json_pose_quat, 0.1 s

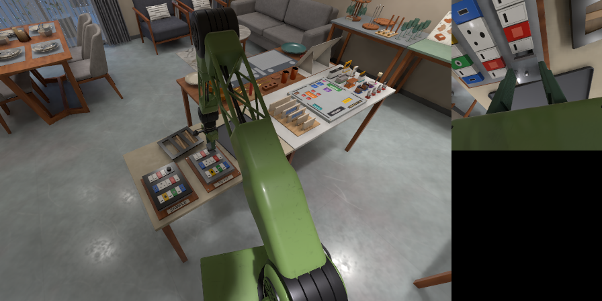R 846 116 84, 1 -1 -100, 92 39 0, 44. Head -11 49. Camera 16 181 987, 65 -12 -75, -18 -98 0
{"arm": {"position": [0.846, 0.116, 0.084], "rotation": [0.005, 0.552, 0.834, -0.001], "gripper": 0.044}, "head": [-0.184, 0.854]}

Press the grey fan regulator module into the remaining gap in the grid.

{"arm": {"position": [0.843, 0.116, 0.081], "rotation": [0.004, 0.552, 0.834, -0.001], "gripper": 0.037}, "head": [-0.185, 0.854]}
